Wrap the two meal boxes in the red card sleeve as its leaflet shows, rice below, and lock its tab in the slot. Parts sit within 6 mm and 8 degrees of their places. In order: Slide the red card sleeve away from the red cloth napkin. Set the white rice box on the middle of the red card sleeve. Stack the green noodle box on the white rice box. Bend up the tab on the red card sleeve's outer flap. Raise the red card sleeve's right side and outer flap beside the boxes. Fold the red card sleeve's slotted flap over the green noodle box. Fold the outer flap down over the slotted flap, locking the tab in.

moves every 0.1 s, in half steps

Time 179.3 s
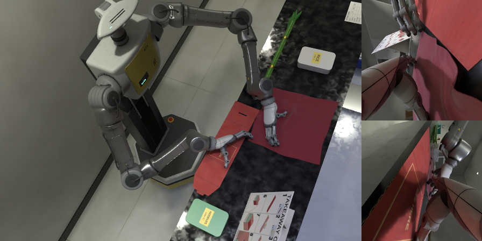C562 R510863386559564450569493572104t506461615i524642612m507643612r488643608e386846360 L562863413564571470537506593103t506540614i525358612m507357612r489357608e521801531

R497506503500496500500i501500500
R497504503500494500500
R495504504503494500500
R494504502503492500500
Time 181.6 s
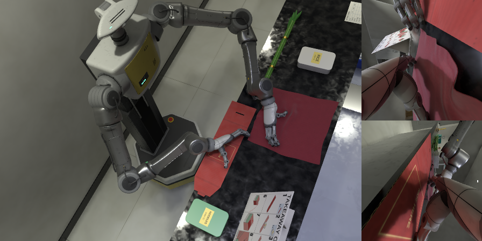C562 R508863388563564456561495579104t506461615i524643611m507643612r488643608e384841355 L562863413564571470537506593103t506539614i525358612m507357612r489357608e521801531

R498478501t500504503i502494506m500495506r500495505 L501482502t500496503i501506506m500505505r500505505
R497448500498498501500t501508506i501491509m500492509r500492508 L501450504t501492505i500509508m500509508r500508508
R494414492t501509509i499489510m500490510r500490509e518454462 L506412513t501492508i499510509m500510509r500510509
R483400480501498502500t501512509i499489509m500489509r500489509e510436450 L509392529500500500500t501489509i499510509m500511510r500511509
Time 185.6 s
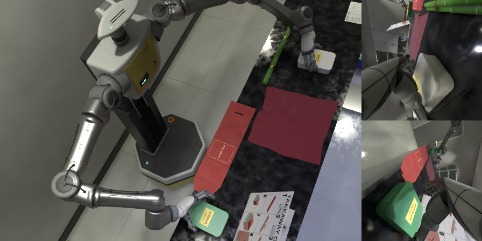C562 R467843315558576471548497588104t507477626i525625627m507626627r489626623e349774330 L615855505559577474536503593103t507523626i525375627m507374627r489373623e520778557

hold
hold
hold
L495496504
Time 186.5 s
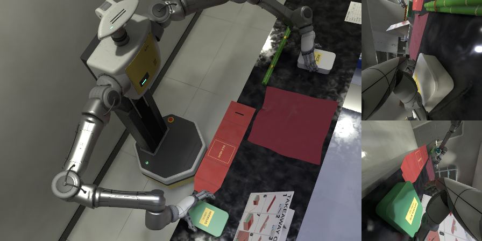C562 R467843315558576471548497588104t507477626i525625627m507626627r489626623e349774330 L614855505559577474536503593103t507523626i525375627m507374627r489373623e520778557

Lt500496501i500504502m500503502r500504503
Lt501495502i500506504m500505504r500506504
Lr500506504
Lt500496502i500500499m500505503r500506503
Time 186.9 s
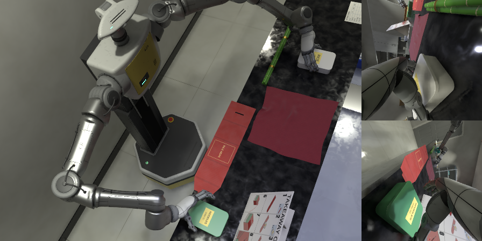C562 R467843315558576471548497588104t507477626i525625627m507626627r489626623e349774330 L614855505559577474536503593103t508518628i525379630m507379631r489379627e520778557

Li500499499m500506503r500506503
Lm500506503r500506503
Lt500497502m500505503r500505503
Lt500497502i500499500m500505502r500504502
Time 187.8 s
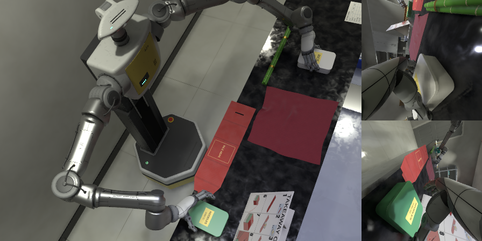C562 R467843315558576471548497588104t507477626i525625627m507626627r489626623e349774330 L614855505559577474537503593103t509512631i525381630m507388635r489385631e520778557

Lt500481504i500509503m500507501r500505501
Lt499483503
Lt499485503i500508503m500508501r500506501
Lt498485503
Lt498484502i500506502r500505501
Lt499484503m499506501r500504501
L498484501t498483503
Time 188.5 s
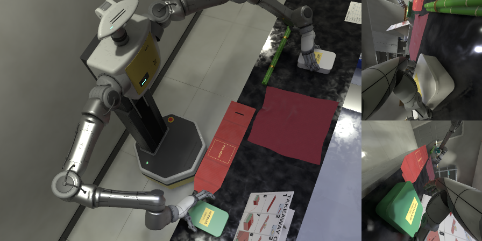C562 R467843315558576471548497588104t507477626i525625627m507626627r489626623e349774330 L614855505559577474537503593103t509509632i525382631m507389636r489386631e520778557

L497456500t498485502i500507502m499507500e500466500
L485428489t498485502
L460410471t498485502r500505501
L435424450t498486502m499508501
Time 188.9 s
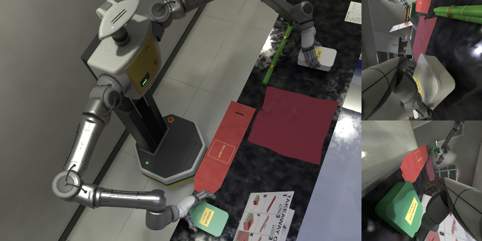C562 R467843315558577471548497588104t507477626i525625627m507626627r489626623e349774330 L611843502559577475536503593103t509508632i525383631m507388635r489386631e519765562

L417458431t497487502
L411488421498502501500t497487502
L410500417498504501500t497486502r501505501
L410500417t497486502
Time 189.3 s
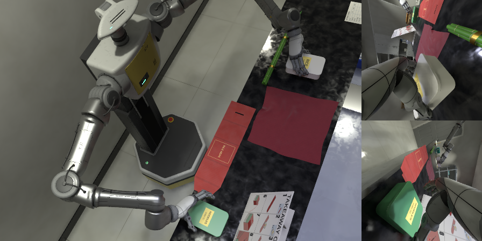C562 R467843315558576471548497588104t507477626i525625627m507626627r489626623e349774330 L595838487559577475536503593103t509509632i525383631m507388636r488386631e515757569

L406498419t497486502
L404498419t497486502
L404498419t497486501
L407498419498504501500t497486501
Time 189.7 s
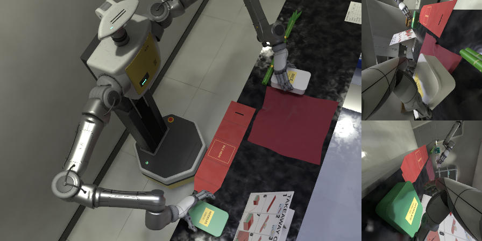C562 R467843315558576471548497588104t507477626i525625627m507626627r489626623e349774330 L573838467559577474537503593103t509509633i525383630m507388636r489386631e515760569

L408500418t496486501
L409500419t496488501m500510501r500506502
L407498419t496489501
L408498421499504498500t496489501r501507502
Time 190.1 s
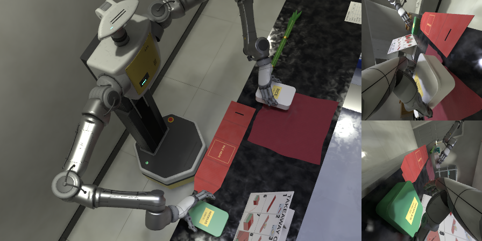C562 R467843315558576471548497588104t507477626i525625627m507626627r489626623e349774330 L554839449558577474538503592103t509508633i525382630m507387636r489385631e518765563

L407498419t495489501m499510501r501508502
L408498421t495488501i500508503
R497498503 L407498419498502501500t495488501r500508502
L408498421t495488501
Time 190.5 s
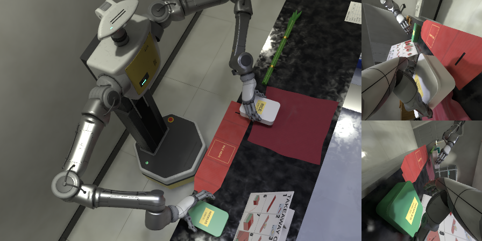C562 R467843315558576471548497588104t507477626i525625627m507626627r489626623e349774330 L534839430558577473539503592103t509508633i525382630m507388636r489385631e523772550

L408498421t495488501
L408498421t495488501
L407498419500504500500t495488501
L407498419t495488501
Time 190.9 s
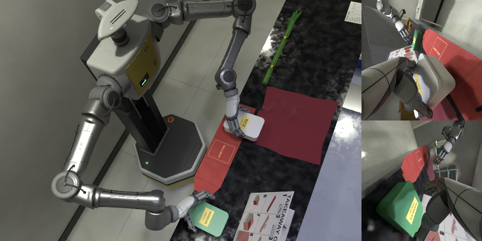C562 R467843315558576471548497588104t507477626i525625627m507626627r489626623e349774330 L514840412557577472540503591103t509508633i525382630m507388636r489385631e525779529

L408498421t495488501
L408504423497502500500t495488501
L412514425t495489501r501508502e474536391
L430530441t495489501e472540414
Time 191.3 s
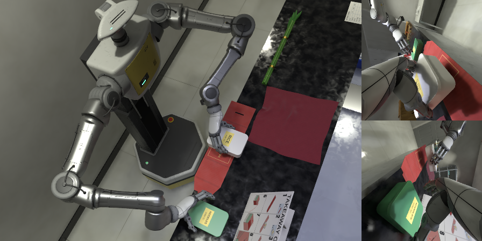C562 R467843315558576471548497588104t507477626i525625627m507626627r489626623e349774330 L495842394557577471541503591103t509508633i525382630m507388636r489386631e522786505

L459546469t494489501e477548454
L484546493t494489501
L497530503t494489501r500508502
L501510504t494488501
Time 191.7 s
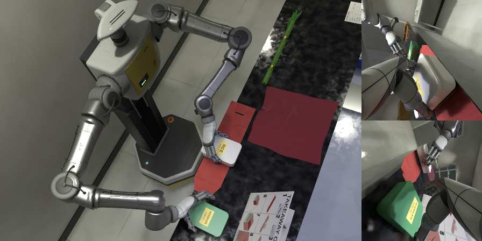C562 R467843315558576471548497588104t507477626i525625627m507626627r489626623e349773330 L490851389557577471541503591103t509509633i525383631m507388636r489386631e518794499

L498502504t494488501
Lt494488501
Lt494488501
Lt494488501
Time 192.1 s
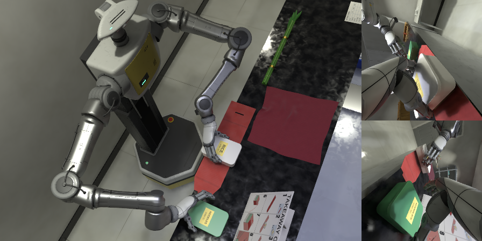C562 R467843315558576471548497588104t507477626i525625627m507626627r489626623e349774330 L489851389557577471542504591103t509509633i525383631m507388636r489386631e518795499

Lt494488501m498509501
L499496506t494488501
L501496507t495488501
L502496506t495488501
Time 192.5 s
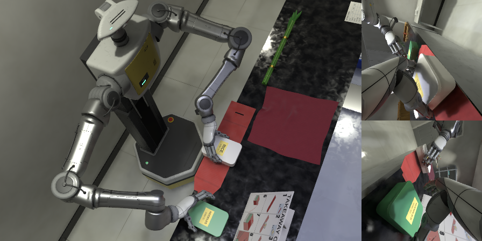C562 R467843315558576471548497588104t507477626i525625627m507626627r489626623e349774330 L490851389557577471542504591103t509509633i525383631m507388636r489386631e518795500

Lt495488501
Lt494488501r501508502
Lt494488501
R500498503 Lt494488501
R510518497 L496498508504500499500t494488501
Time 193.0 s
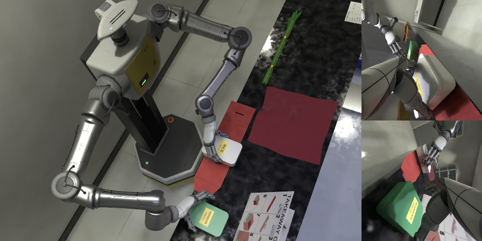C562 R467844315558576471548497588104t507477626i525625627m507626627r489626623e349774330 L490851390557577471542503591103t509509633i525383631m507388636r489386631e518795500

R525544489 L495502512507500496500t494488501
R522550489 L495504509506500498500t494488501
R510542497 L497506505t494488501
R500526503 L498504504t494488501
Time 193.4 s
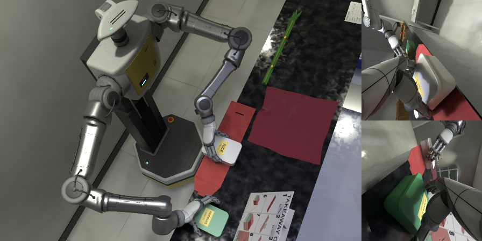C562 R471854313558577472548496588104t507477626i525625627m507626627r489626623e354783329 L490853391558577474542499591103t509509633i525383631m507388636r489386631e518794499

R495514507 L497502505t494488501
R497506505 L497500505t494488501
R498500504 Lt494488501
Lt494488501
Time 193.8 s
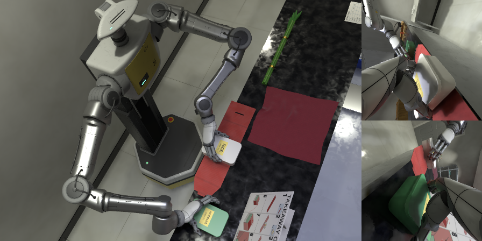C562 R471856313558576471548497588104t507477626i525625627m507626627r489626623e354785329 L490854391558577474542499591103t509509633i525383631m507388636r489386631e518795499

Lt494488501r501509502
Lt494488501
Lt494488501m499509501
Lt494488501
R499494506 L497496503t494488501
Lt494488501
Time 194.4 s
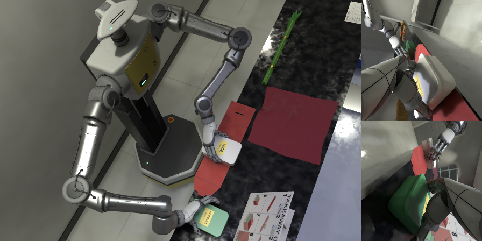C562 R471855313558576471548497588104t507477626i525625627m507626627r489626623e354785329 L490854391558577474542499591103t509509633i525383631m507388636r489386631e518794499

Lt494488501
Lt494488501
Lt494488501
Rt500503501i500497502m500497502r500497502 L498500504t497493501i500504502m500506501r500505501
Rt501505502i500495503m500495503r500495504 Lt499499500i500501500m500501500r500501500
Ri500495503m500495503r500495504 Lt500501500i500500499m500499500r500499500
Rt500504502i500495503m500495503r500494503 L500498503i500500499m500499499r500499500
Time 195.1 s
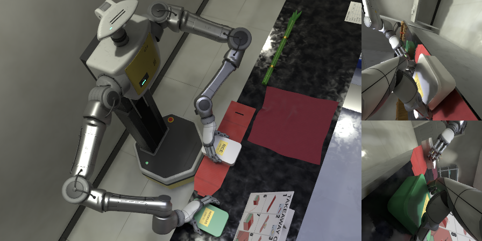C562 R471855313558576471548497588104t508481628i525621630m506621630r489622627e354785329 L489854391558577474542499591103t509511632i525382630m507387636r489385631e518795499

Rt500503502i500496503m500496503r500493503 Lt500500501i500499499m500499499r500499499
Ri500496503m500496503r500494503 Lt500500501i500498499m500499499r500499499
Rt500497499i500500499m500495503r500496503 Lt500502500i500496498m500496498r500496497
Rm500495502r500496502 Lt499508496i500490494m499491494r500493496
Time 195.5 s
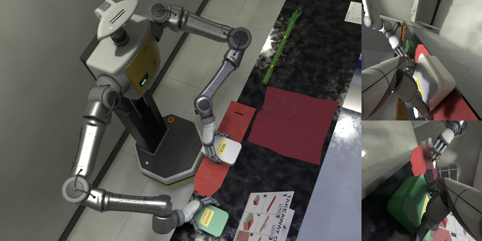C562 R471855313558576471548497588104t508482629i525620631m506617633r489616630e354785329 L490854391558577474541499591103t508514632i525380629m507385635r489384630e518794499

Ri500500499m500495501r500495501 Lt499513492i500487491m499491493r500492495
Rm500495501r500494500 Lt499512493i500489492m499491493r500493495
Ri500502499r500495500 Lt500505497i500494496m500495497
Rm500495500r500500501 Lt500501500i500499500m500498499
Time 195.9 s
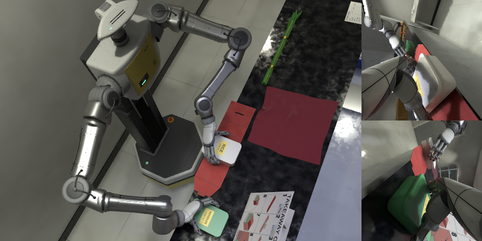C562 R471855313558576471548497588104t508480628i525620630m506610635r489610631e354785329 L490854391558577474542499591103t507523627i525366620m506374627r489374624e518795499

Rm500495500r500501500 Lt500501499
Rt500497499m500495500 Li500502502
Rt500498499m500499500 Lt500499500i500502502
Rt499506502i500496501m500497500r500498500 Li500503502
Rt499515505i500492503m500495501r500497501 Li500503503
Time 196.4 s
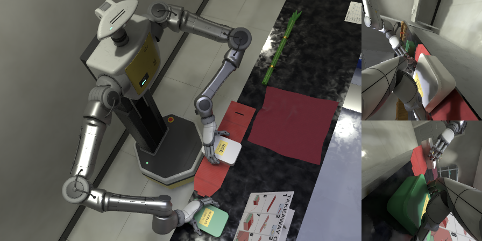C562 R471855313558576471548497588104t507479627i525620630m506607635r489611631e354785329 L490854391558577474542500591103t507522626i525368622m506374627r489374623e518795499

Rt499518505i500490503m500493500r500496501 Li500503503
Rt498513503m500492500r500496501 Li500503502
Rt498513502i500491504m500486500r500494501 Li500503502
Rt498511501m500485500 L498490504i500503502
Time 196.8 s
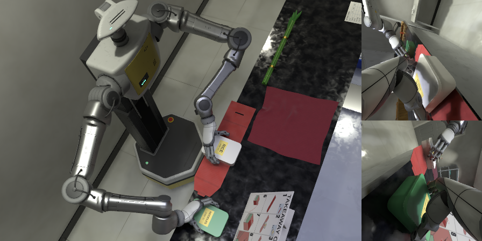C562 R471855313558576471548497588104t509488631i525615632m507608635r489611631e354784329 L489854391558577474542499591103t507523626i525372625m506374627r489374623e518795499

Rt497511501 L498466504
Rt497510501i500489503 L502440509499500498500
Rt497510501i500488503 L509422524497500497500e517436514
Rt497510501 L518428547496500493500
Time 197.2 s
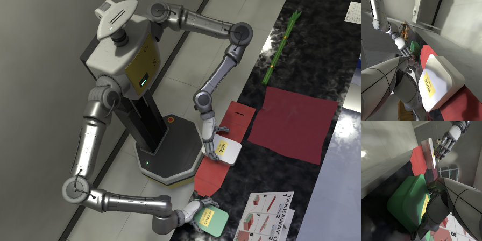C562 R471855313558577471548497588104t509489631i525615633m507607635r489610631e354784329 L490843393559576473542500591103t507523626i525374627m506374627r489374623e520786500

Rt496510501i500491503r500494501 L531458578493502488500
Rt496510501 L541486599490502485500
Rt496510501 L544500606489500483500e511520616
Rt496510501i500490503m499487500r501494501 L543504605489500481500e502518615
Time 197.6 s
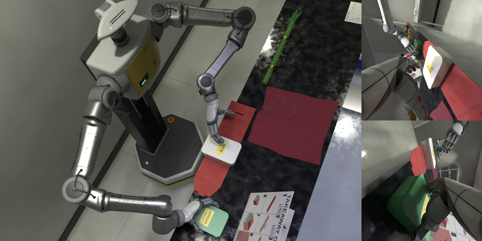C562 R471855313558577471548497588104t509489631i525615633m507606636r489610631e354785329 L497837409565569468543502590103t507523626i525374627m506374627r489374623e524785522

Rt496510501 L539508606489500481500e493522623
Rt495510501 L533514608488500479500e483530629
Rt495509501 L521524610488500476500
Rt495509501 L513536609488500473500
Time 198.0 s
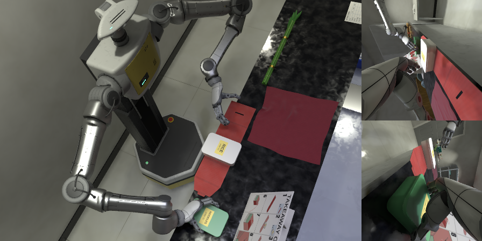C562 R471855313558577471548497588104t509488631i525615633m507606636r489610631e354785329 L506839434575553461544504590103t507523626i525374627m506374627r489374623e521792549

Rt495509501 L504544608487500472500
Rt495510501 L499546602487498472500e446542607
Rt495510501 L497540583489500478500
Rt494510501 L498528557494500484500
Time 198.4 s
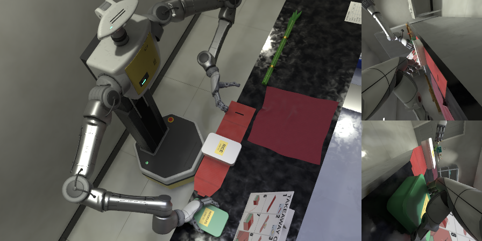C562 R471855313558577471548497588104t509488631i525615633m507606636r489610631e354785329 L507847454583535457544504590103t507523626i525374627m506374627r489374623e510800572

Rt494510501 L497514528498500491500
Rt494509501
Rt494509501
Rt494509501 L498500501
Rt493510501
Rt493510501
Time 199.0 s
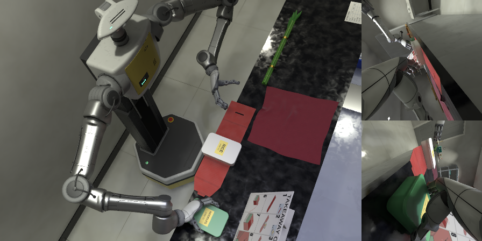C562 R471855313558577471548497588104t509488631i525615633m507606636r489609631e354785329 L507849457585531457544503590103t507523626i525374627m506374627r489374623e507801575

Rt493510501
Rt493509501i501491503 L500500500
Rt493509501
Rt493509500
Rt492510500
Rt492509500
Rt492509501 Lt501492504i500497498m500499500
Rt492509501 Lt505463511i501489494m500489499r499496499
